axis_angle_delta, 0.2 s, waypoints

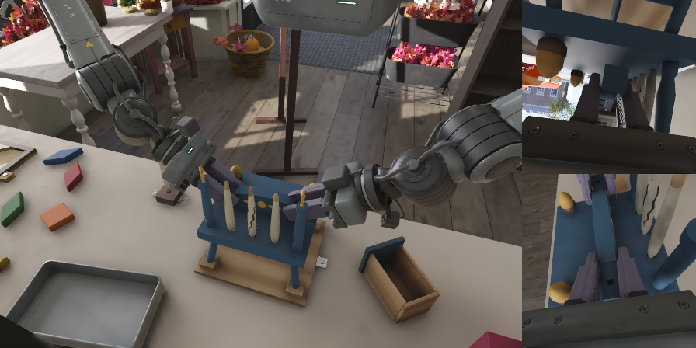R 451 -49 150, -1 82 -57, 100 1 0, 24. L 449 66 158, 1 -82 -57, 100 1 0, 24. Base. Camera 830 139 587, -69 -25 -68, -33 94 -1

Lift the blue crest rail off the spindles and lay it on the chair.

right position: 0.0 -0.1 -0.8; rotation: -0.94 -0.18 0.29 0.4; gripper: 0.0
left position: -0.1 0.2 -0.9; rotation: 0.96 -0.23 -0.14 0.4; gripper: 0.0
base: 0.0 0.0 0.0
